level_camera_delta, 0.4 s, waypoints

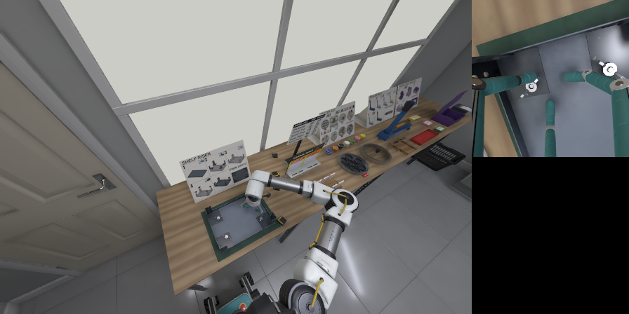R 103 940 417, 6 98 18, -31 19 -93, 45, tips 0 -30 199, 25 14 200, -25 14 200. Base. Camera 965, 0 75 66, 100 0 0

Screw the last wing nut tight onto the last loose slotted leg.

R488500486500500501499t500501500i500500500m500500500 B500500500
